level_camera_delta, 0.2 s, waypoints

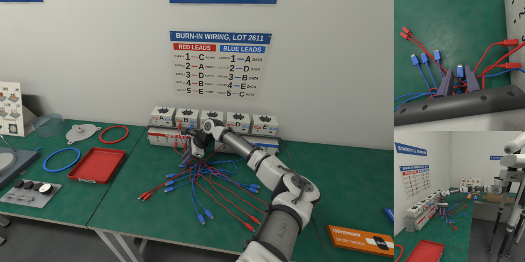R -57 611 548, -55 83 -4, -7 0 100, 26. Base. Head 7 39. Camera 657, 0 63 78, 100 0 0

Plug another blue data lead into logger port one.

R489497488500496500500
